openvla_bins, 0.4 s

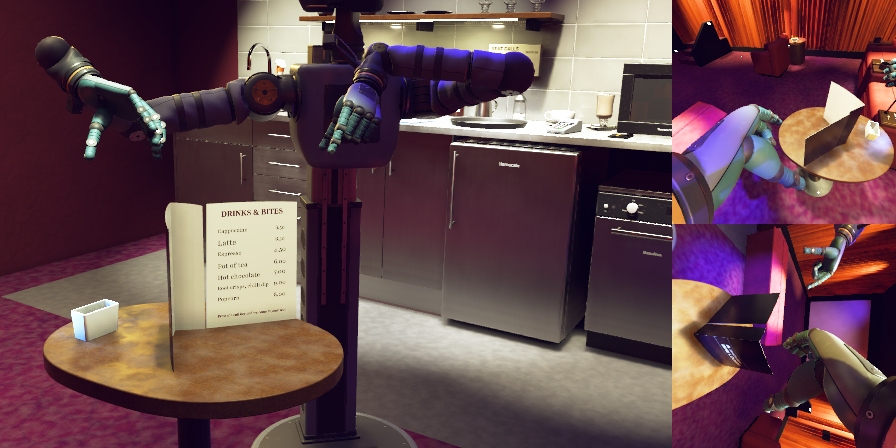R -343 -116 1142, 17 86 -47, 97 -7 24, 89, tips 15 -5 125, 21 99 125, 4 98 126, -12 99 122, -28 96 106. L -13 -140 1270, -51 86 7, -16 -17 97, 65, tips 15 8 124, 15 -101 125, 6 -43 74, -10 -40 66, -22 -39 59. Camera 466, 2 -97 -23

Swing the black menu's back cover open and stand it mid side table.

121 125 132 128 128 128 255 128 127 127 128 129 128 128 130 128 128 130 127 128 131 127 134 125 133 128 128 128 190 128 128 128 128 128 128 128 128 128 128 128 128 128 128 128
